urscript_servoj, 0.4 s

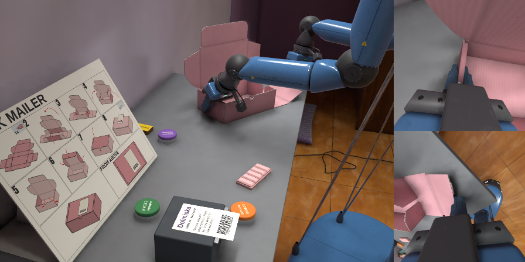R joints -4 -4 98 14 -88 22, 426 -139 27, 9 25 -96, -31 -91 -27, 0. L joints 6 0 86 18 -52 -32, 564 210 30, 60 -18 -78, -32 -95 -2, 13. Torso joints 739. Base. Camera -113 1183 575, 52 -71 -47, -80 -60 1
servoj([-0.0643, -0.0772, 1.7118, 0.2472, -1.5294, 0.3913]) # right
rq_move(255) # right
servoj([0.1041, 0.0083, 1.5004, 0.3189, -0.9034, -0.5617]) # left
rq_move(219) # left
set_torso([0.739])
set_base([0.000, 0.000, 0.0000])

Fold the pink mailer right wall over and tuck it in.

servoj([-0.0215, -0.0839, 1.7319, 0.4496, -1.4908, 0.3415]) # right
servoj([0.1037, 0.0051, 1.4719, 0.3385, -0.8523, -0.5898]) # left
rq_move(240) # left
set_base([0.000, 0.000, 0.0002])
